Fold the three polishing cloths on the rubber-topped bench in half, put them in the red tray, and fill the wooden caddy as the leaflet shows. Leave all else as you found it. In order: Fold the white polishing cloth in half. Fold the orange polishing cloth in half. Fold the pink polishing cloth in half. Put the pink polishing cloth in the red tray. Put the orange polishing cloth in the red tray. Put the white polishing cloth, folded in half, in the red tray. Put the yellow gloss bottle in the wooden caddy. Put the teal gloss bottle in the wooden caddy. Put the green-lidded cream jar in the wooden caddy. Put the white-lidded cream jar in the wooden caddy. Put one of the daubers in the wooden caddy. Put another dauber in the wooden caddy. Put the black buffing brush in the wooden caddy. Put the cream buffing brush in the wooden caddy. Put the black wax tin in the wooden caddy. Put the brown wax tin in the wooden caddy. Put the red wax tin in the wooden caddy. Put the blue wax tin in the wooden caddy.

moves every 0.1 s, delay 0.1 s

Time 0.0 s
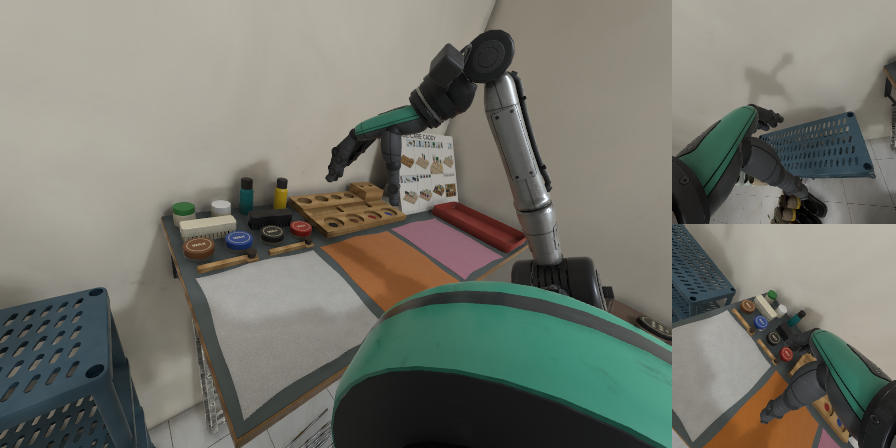C528 R518533348500600500416500553096t515488623i521606624m504606625r487607622l472604602e590548318 L407531297500600500585501447096t515512623i521394624m504394625r487393622l472396602e414515205 E441521

hold
E492510
E474535
E451567
E432594
E426601
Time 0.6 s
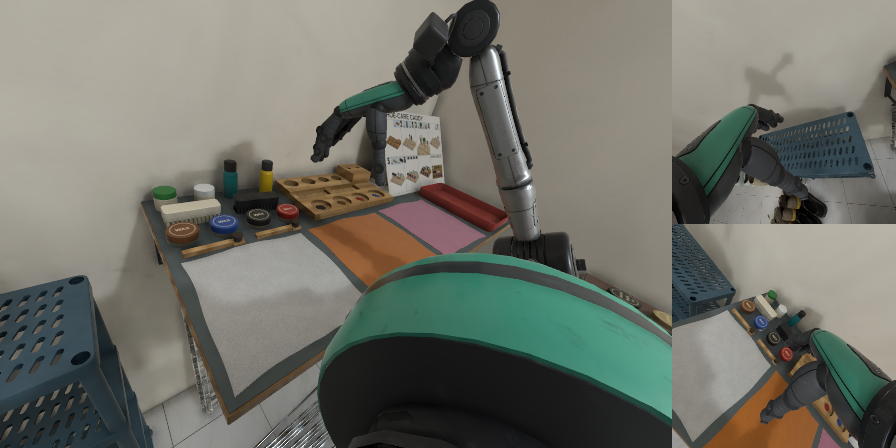C535 R504530350500600500410500544096t515488623i521606624m504606625r487607622l472604602e579546328 L399528287500600500590501456096t515512623i521394624m504394625r487393622l472396602e416512197 E435530

E437586
E460555
hold
hold
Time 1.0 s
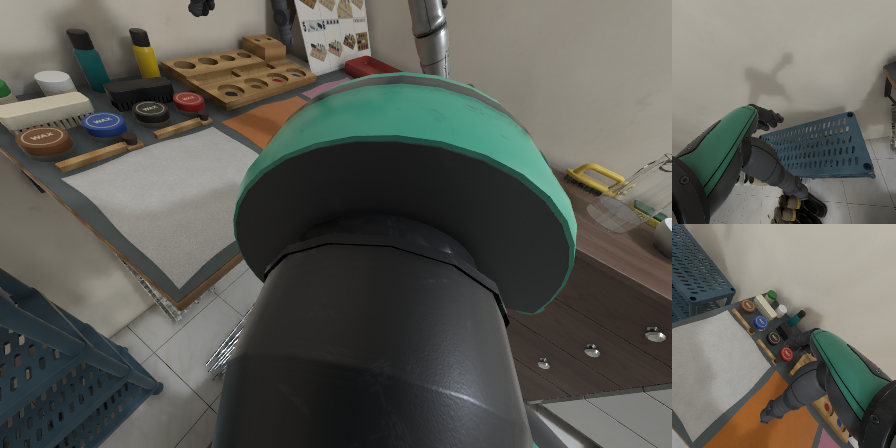C550 R473525351500600500402500521096t515488623i521606624m504606625r487607622l472604602e551540347 L386523264499600500598501480096t515512623i521394624m504394625r487393622l472396602e425506181 E421549

hold
hold
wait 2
R500499500 L500499500
R501495500e495500502 L501494500e499501502
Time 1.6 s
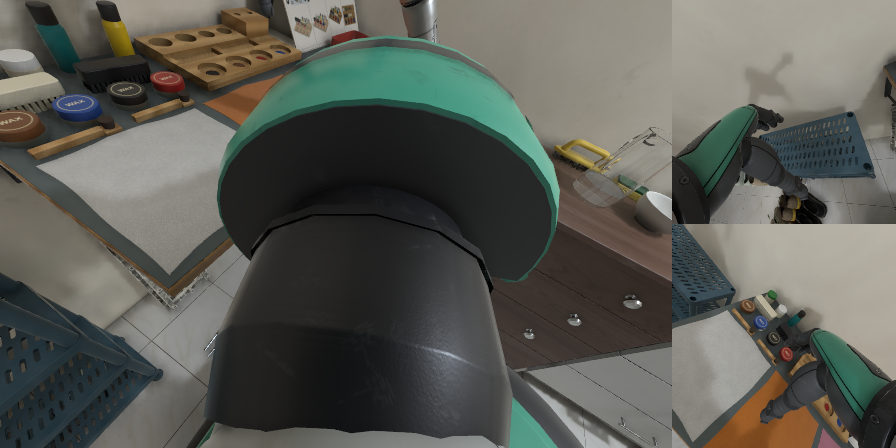C551 R471524351500600500402500520096t515488623i521606624m504606625r487607622l472604602e549540348 L385522263500600500598501481096t515512623i521394624m504394625r487393622l472396602e426506180 E420550

R502488499e492497504 L502487500e500500504
R502481499500500501500e492491504 L502480500500500501500e502495505
R502477499e492486504 L502476499e504491506
R501472499e491479504 L502471500e506486508
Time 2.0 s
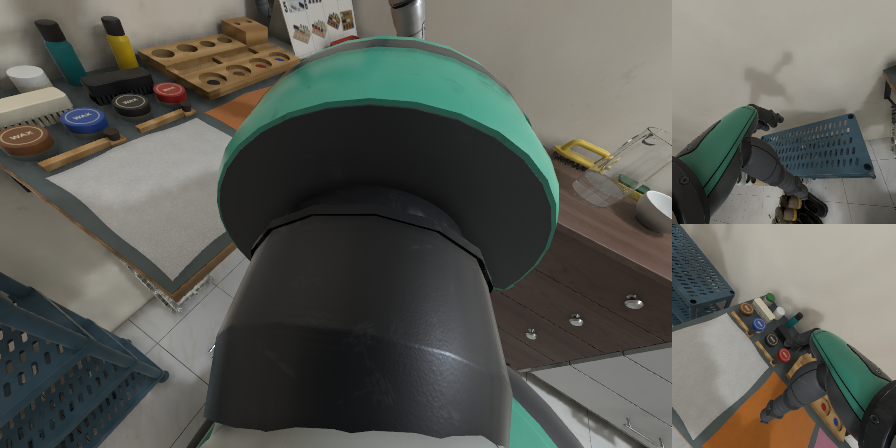C551 R469524351499600500402499520096t515488623i521606624m504606625r487607622l472604602e543543351 L383521263499600500598501481096t515512623i521394624m504394625r487393622l472396602e423510183 E420550

R501471500e493476503 L501471500e507483507
R501474500e497476502 L500474500e507482505
R500476500e499477501 L500477499e507482504
R499478500e500478501 L500478500e507483504
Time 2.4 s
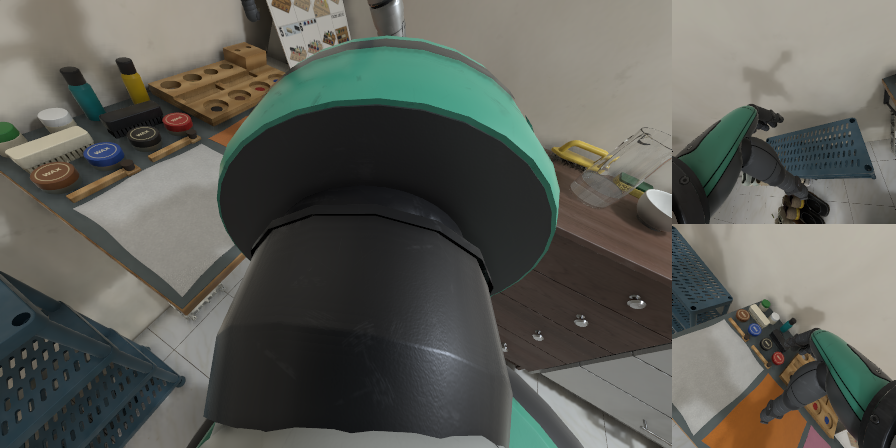C551 R464524352499600500402499519096t515488623i521606624m504606625r487607622l472604602e536546353 L378521264499600500598501481096t515512623i521394624m504394625r487393622l472396602e421515186 E420550

R499477500e500478501 L500478500e506482504
R500480500e500481500 L499481500e505484503
R500480499e500481500 L499480500e506483502
R500477499e500478500 L499477500e506481504
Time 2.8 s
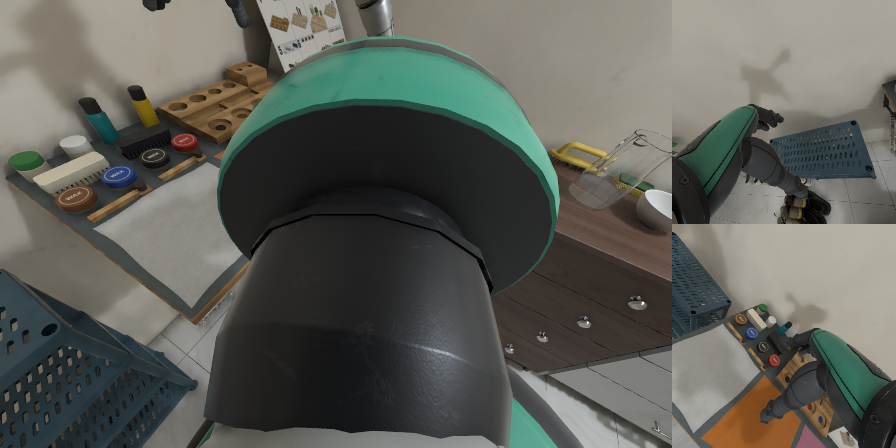C551 R459525353499600500402499519096t515488623i521606624m504606625r487607622l472604602e531546354 L373523265499600500598501481096t515512623i521394624m504394625r487393622l472396602e420517188 E420550

R500477500e500477500 L500477500e506481504
R500477500e500477500 L500478500e506482504
R499476500e499477500 L500477500e506482505
R499476500e499477500 L499477500e506482505
